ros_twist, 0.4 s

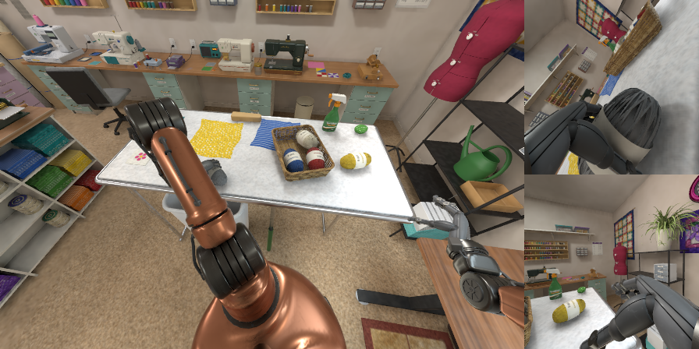R 549 -33 222, 24 84 -49, 95 -8 32, 81, tips 13 -10 103, 18 89 104, 3 90 105, -11 90 102. L 155 616 39, 27 18 -95, -92 -24 -31, 81, tips 12 14 102, 17 -80 105, 3 -82 106, -10 -83 102. Camera 26 61 683, 37 50 -78, 80 -60 0

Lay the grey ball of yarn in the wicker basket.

right_twist: {linear: {x: 0.000, y: 0.000, z: 0.000}, angular: {x: 0.00, y: 0.00, z: 0.00}}
right_gripper: {position: 0.081}
right_thumb: {thumb_x: 0.000, thumb_y: 0.000, thumb_z: 0.000}
right_index: {index_x: 0.000, index_y: 0.000, index_z: 0.000}
right_middle: {middle_x: 0.000, middle_y: 0.000, middle_z: 0.000}
right_ring: {ring_x: 0.000, ring_y: 0.000, ring_z: 0.000}
left_twist: {linear: {x: 0.001, y: 0.001, z: 0.001}, angular: {x: 0.00, y: 0.00, z: 0.00}}
left_gripper: {position: 0.072}
left_thumb: {thumb_x: -0.001, thumb_y: -0.013, thumb_z: 0.003}
left_index: {index_x: 0.000, index_y: 0.008, index_z: 0.002}
left_middle: {middle_x: 0.000, middle_y: -0.005, middle_z: 0.000}
left_ring: {ring_x: -0.001, ring_y: -0.001, ring_z: 0.000}
